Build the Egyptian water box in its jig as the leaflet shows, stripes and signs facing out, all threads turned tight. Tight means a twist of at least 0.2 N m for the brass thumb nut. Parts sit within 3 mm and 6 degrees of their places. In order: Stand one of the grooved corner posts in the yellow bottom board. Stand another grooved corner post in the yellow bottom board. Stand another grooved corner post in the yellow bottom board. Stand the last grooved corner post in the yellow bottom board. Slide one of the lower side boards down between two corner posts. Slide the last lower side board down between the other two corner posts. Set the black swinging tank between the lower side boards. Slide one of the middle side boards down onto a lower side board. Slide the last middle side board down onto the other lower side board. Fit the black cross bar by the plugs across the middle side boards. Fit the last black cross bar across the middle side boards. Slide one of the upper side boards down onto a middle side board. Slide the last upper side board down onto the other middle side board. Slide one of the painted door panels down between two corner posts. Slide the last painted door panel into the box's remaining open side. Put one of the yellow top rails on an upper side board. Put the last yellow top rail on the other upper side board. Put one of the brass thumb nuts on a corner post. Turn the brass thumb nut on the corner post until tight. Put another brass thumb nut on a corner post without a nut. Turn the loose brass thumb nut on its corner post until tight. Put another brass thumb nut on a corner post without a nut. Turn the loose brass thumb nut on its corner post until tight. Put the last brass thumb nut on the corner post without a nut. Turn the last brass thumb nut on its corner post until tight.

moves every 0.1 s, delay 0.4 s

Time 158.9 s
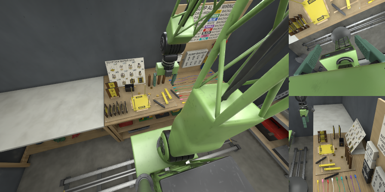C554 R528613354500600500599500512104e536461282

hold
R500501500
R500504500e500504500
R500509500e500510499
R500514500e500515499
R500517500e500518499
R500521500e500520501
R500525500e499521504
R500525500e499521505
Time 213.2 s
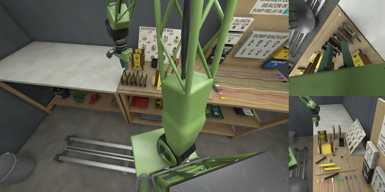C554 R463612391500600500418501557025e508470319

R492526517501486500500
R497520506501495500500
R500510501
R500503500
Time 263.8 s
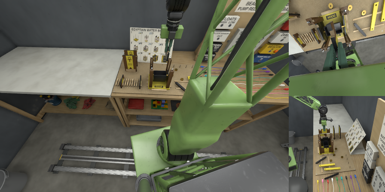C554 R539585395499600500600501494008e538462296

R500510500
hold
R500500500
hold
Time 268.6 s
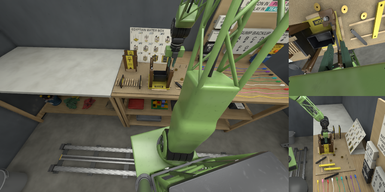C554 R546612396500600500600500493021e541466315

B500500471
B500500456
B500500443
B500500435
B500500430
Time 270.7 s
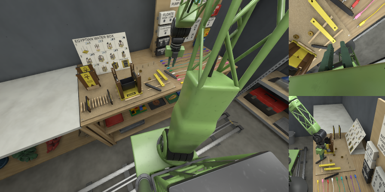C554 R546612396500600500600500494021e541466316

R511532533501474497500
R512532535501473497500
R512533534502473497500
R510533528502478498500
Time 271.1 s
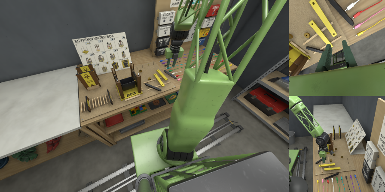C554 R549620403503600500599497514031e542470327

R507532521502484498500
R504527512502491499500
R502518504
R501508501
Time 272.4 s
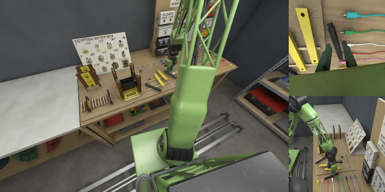C554 R556646424507600506576491564031e546485360

R500511500
R500505500
R500502500
hold
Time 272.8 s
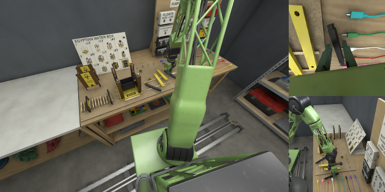C554 R556653424507600506575491565031e546488364

R500501500500500500469
hold
hold
hold
hold
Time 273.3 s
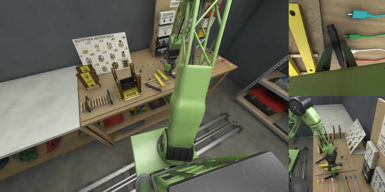C554 R556655424507600506576491565031e547489367

hold
hold
hold
R500492500
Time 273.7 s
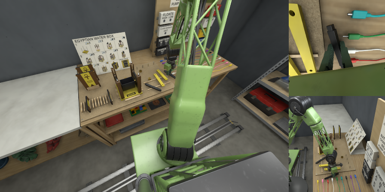C554 R556655424507600506576491565020e547489367

R500481500
R500467499
R499457499
R496449498500498500500
R491448497499496501500
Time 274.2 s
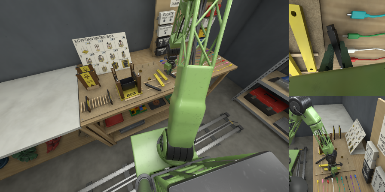C554 R556651424506600506576491565020e546487364

R482451493498494502500
R473456489497491503500
R463464484495487504500
R457471482494484504500
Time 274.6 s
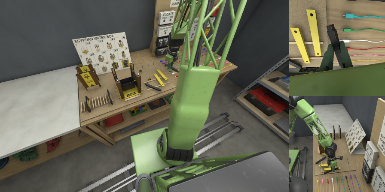C554 R554631423506600506574492567020e544478347

R452479480494483504500
R450483479493482505500
R450485479493482505500
R450486478492482504500
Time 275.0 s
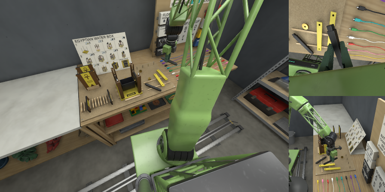C554 R539614417501600501561499580020e538471332

R450486477492481503500
R450486479492481503500
R451485478492482502500
R452485478492482502500
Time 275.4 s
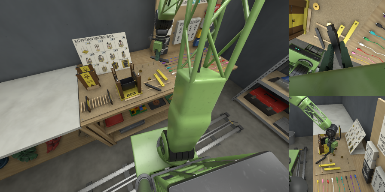C554 R518607408496599490537510592020e531469326

R452485478492482501500
R452485478492482501500
R452485478491482500500
R453487479491482499500
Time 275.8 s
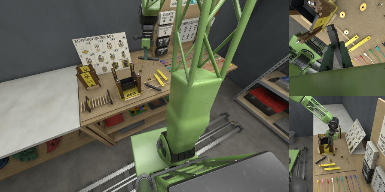C554 R497600398498598479510522597020e523469323

R452492479492481499500
R454501479492482499500
R464518484494486498500
R476533490496491499500
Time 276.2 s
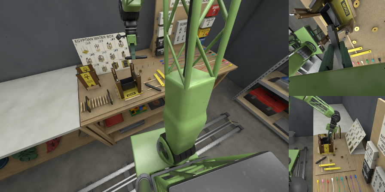C554 R479594390505595469487532594020e516469322

R488533495497495500500
R496523498
R500511499
R500504500
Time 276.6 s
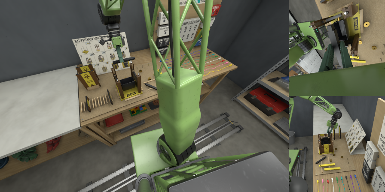C554 R461600382516591462466541584020e501474328

hold
hold
hold
hold
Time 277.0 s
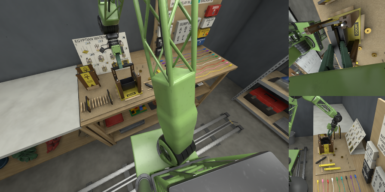C554 R460606381516591461465542583020e498476331

hold
R500506501499500499500
R499514501
R499521501499500499500
R500523500
R500522501
R500518500
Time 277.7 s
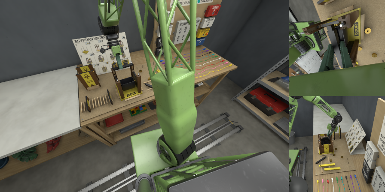C554 R459609382517590460465543583020e497477333

R500512500
R500509500
R500509500
R500509500
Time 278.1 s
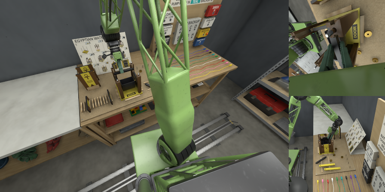C554 R459618382517590460465544583020e494480338

R500506500
hold
hold
hold
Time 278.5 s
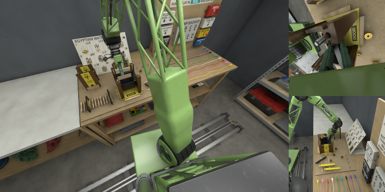C554 R459622382517590460465544583020e492482341

hold
R500500500500500500514
hold
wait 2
R500496500
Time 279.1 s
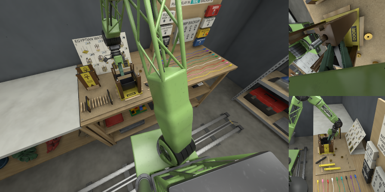C554 R459622382517590460465544583020e492482341

R500489500
R501477500
R502464500501501500500
R511461499503505499497
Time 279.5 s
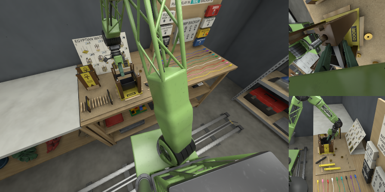C554 R459622382517590460465544583034e492481340

R525467498506510497500
R536480498509515495500
R541493498511517493500
R543502498510517491500
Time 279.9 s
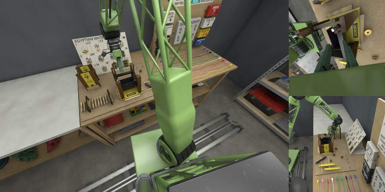C554 R461609382516591461468542585031e499476332

R544505498510518491500
R545504497510518490500
R546504496509518489500
R545506497508518489500
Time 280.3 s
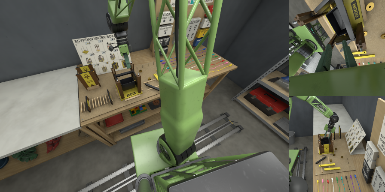C554 R478604381517594471493531595031e510470322

R546508496507517488500
R544515496505517488500
R541526497504516488500
R533537497503513490500
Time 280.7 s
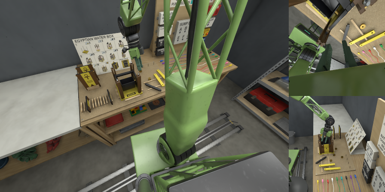C554 R498606379524595478523517596031e517467316

R522545497502508493500
R512549499501504496500
R505548500501502498500
R501540500
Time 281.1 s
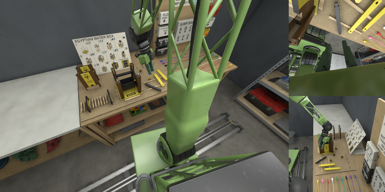C554 R515617377534591477547505588031e519469323

R500528500
R500516500
R500507500
hold
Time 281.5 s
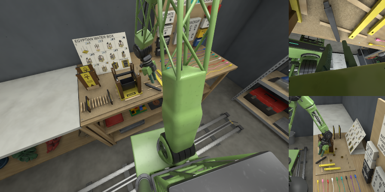C554 R518636377536590476551502586031e513477341

hold
hold
hold
R499504500
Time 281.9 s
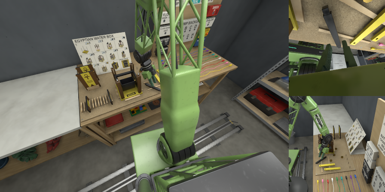C554 R518641377536590477550502586031e512479345

R499509500
R499515500
R500518500
R500516501
R500510500
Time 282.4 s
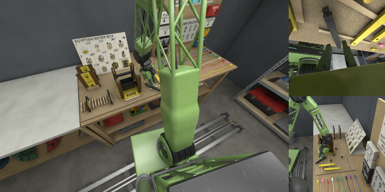C554 R518643377536590477550502586031e511480347

R500505499
hold
hold
R500499500500500500469
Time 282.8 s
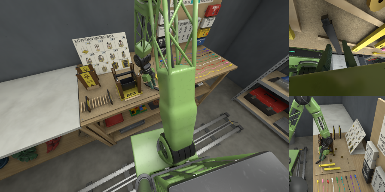C554 R518649377536590477550502586031e509484353

hold
R500500500
hold
hold
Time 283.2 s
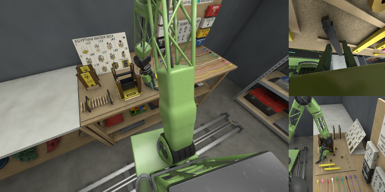C554 R518649377536590477550502586028e509484354

hold
hold
hold
R500494500
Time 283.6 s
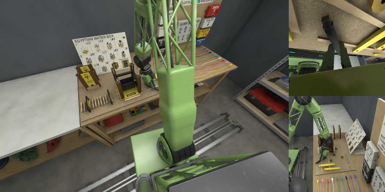C554 R518649377536590477550502586017e509484354

R500485500
R500473500
R500464500
R500456499
R500453500
R500452500
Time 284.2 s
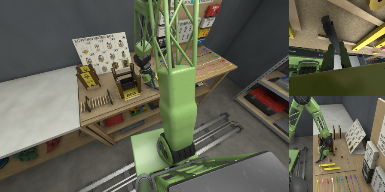C554 R518645377536590477550502586017e511480347

R500452500
R500451500
R501452500
R501455500
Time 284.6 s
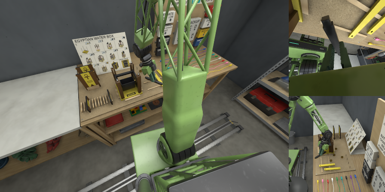C554 R518626377536590477550502586017e517471329

R500460500
R500470501
R500481500
R500491500
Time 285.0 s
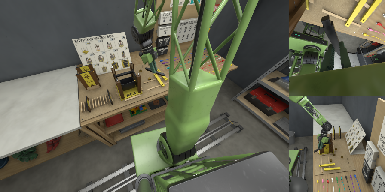C554 R518605377536590477550502586017e523466312

R500497500
hold
hold
B500500501
